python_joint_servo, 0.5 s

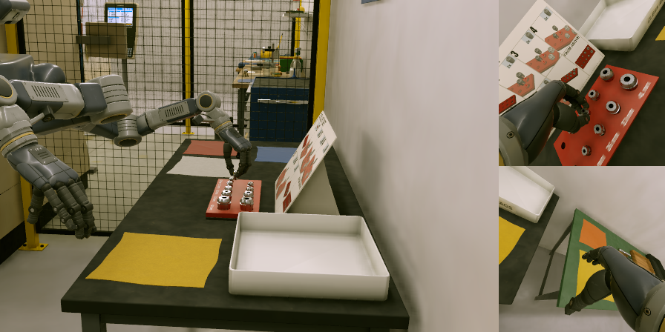R joints -19 106 69 122 -77 -98 -85, 360 -393 213, 0 0 -100, 96 -28 0, 96, tips 15 -12 123, 21 106 124, 4 106 125, -13 107 122, -28 104 102. L joints 55 70 -60 70 73 -75 -21, 603 344 97, 0 0 -100, -90 44 0, 6, tips 15 -34 124, 24 -57 126, 6 -54 125, -10 -43 56, -22 -42 51. Torso joints 536. Base. Camera 721 -1202 554, -5 96 -27, 100 6 2
right.servo_j([-0.333, 1.844, 1.197, 2.121, -1.344, -1.707, -1.488])
right.gripper.move(0.096)
right.move_thumb(0.015, -0.012, 0.123)
right.move_index(0.021, 0.106, 0.124)
right.move_middle(0.004, 0.106, 0.125)
right.move_ring(-0.013, 0.107, 0.122)
right.move_little(-0.028, 0.104, 0.102)
left.servo_j([0.953, 1.226, -1.039, 1.223, 1.269, -1.303, -0.368])
left.gripper.move(0.006)
left.move_thumb(0.015, -0.034, 0.124)
left.move_index(0.024, -0.057, 0.126)
left.move_middle(0.006, -0.054, 0.125)
left.move_ring(-0.010, -0.043, 0.056)
left.move_little(-0.022, -0.042, 0.051)
torso.move(0.536)
base.move(0.000, 0.000, 0.000)

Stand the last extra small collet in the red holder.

left.servo_j([0.904, 1.318, -0.975, 0.855, 1.368, -1.300, -0.668])
left.gripper.move(0.000)
left.move_thumb(0.017, -0.048, 0.120)
left.move_index(0.022, -0.047, 0.123)
left.move_middle(0.006, -0.049, 0.123)
left.move_ring(-0.011, -0.042, 0.056)
